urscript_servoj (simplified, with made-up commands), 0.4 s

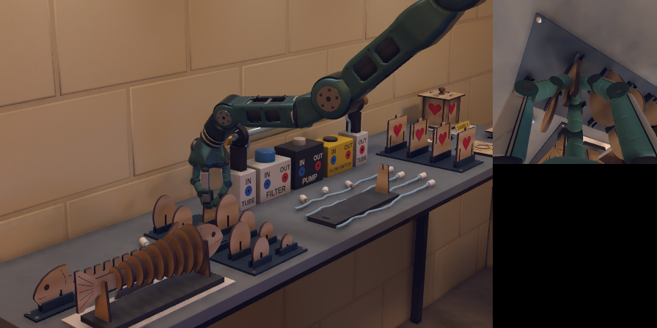R joints 16 39 44 -12 -45 -162, 624 -168 72, 0 0 -100, -88 48 0, 7, tips 0 -16 153, 10 6 152, -7 4 153. Torso joints 833. Base. Camera 125 1584 711, 22 -93 -29, -97 -23 0
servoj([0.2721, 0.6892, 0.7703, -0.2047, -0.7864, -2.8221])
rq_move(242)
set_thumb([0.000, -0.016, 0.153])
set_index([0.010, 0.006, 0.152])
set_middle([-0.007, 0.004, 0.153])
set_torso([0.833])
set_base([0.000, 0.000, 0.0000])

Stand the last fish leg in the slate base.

servoj([0.2722, 0.6814, 0.8080, -0.1991, -0.8160, -2.8306])
rq_move(187)
set_thumb([0.000, 0.019, 0.129])
set_index([-0.028, -0.016, 0.116])
set_middle([0.029, -0.017, 0.115])
set_base([0.000, 0.000, -0.0002])
